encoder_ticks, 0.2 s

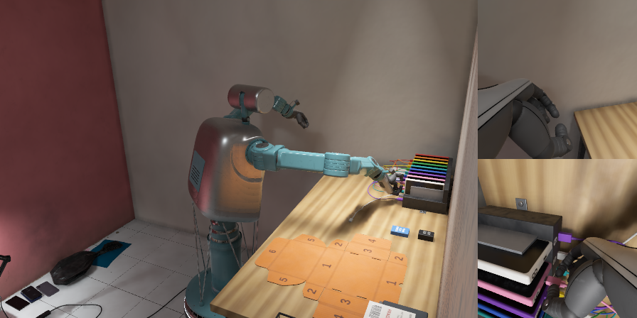R joints 113 57 -115 90 -132 32 62, 737 -368 81, 100 4 -3, -3 1 -100, 8, tips 17 30 107, 18 62 108, 6 44 65. L joints 128 39 -85 130 -116 102 -32, 536 126 249, 47 -39 -79, -64 -76 0, 6, tips 18 -32 107, 18 -62 108, 6 -43 74. Torso joints 155. Base. Camera -481 -1618 804, 32 89 -34, 93 -35 -5
3332,2693,744,3077,542,2416,2750,8,17,30,107,18,62,108,6,44,65,3501,2493,1081,3529,726,3211,1685,6,18,-32,107,18,-62,108,6,-43,74,155,0,0,2048

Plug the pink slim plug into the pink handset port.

3317,2699,762,3101,483,2430,2794,7,17,32,107,18,62,108,6,44,71,3501,2493,1081,3529,726,3211,1686,5,18,-32,106,18,-62,108,6,-44,75,155,0,0,2048
